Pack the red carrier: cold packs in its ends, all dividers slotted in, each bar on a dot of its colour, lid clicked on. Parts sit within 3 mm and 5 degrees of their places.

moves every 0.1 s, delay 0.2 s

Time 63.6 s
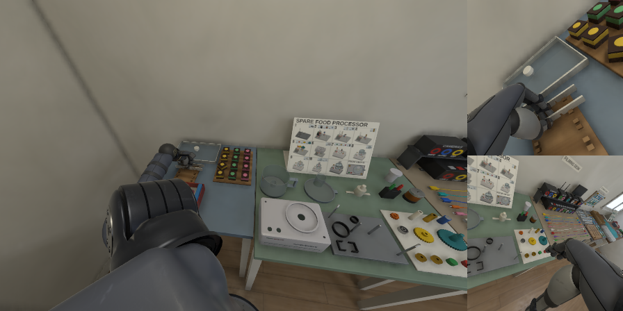C541 R621572268500600500581500559096t515488623i521606624m504606625r487607622l472604602e619557182 L434652402500600500485500401000t515459624i524446625m507446625r490460562l479461556e419609300 E554541

L500500500r500499497l500500498
L500496500
L500491500
L500484500r500499498l500499498
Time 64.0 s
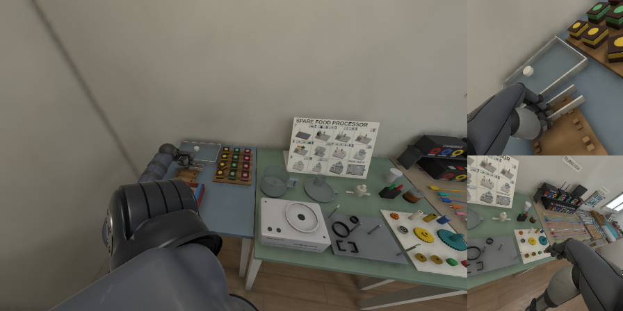C541 R621572268500600500581500559096t515488623i521606624m504606625r487607622l472604602e619557181 L434652402500600500485500401000t515459624i524446625m506446625r490459558l479460553e418609300 E554541

L500482499500502500500
L499486497501509500500
L499492494501515499500r499499499l500499499
L498494490501517499500
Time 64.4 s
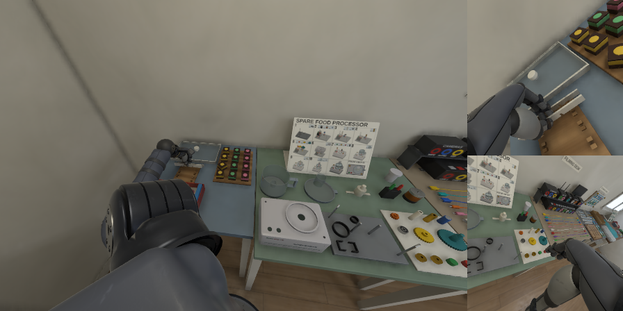C541 R621572268500600500581500559096t515488623i521606624m504606625r487607622l472604602e619557181 L434645402500600500479500402000t515459624i524446625m506446625r490459557l478459551e416607300 E554541

L496495485501517499500
L496496478500517499500
L495495474500517499500
L494495471500516499500
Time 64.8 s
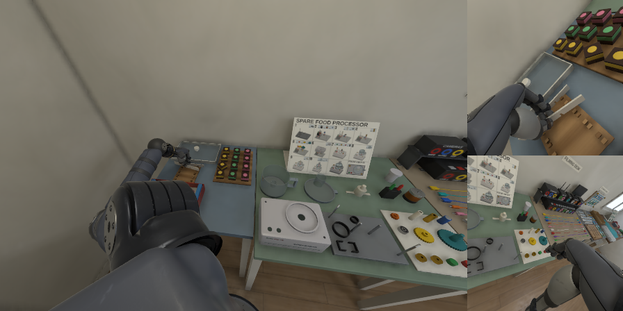C541 R621572268500600500581500559096t515488623i521606624m504606625r487607622l472604602e619557181 L433643395502600501455502411000t515459624i524446625m506446625r490458556l478458551e411604296 E554541

L494497471500516499500
L495498473501516499500
L496498476501517499500
L495498477500517499500
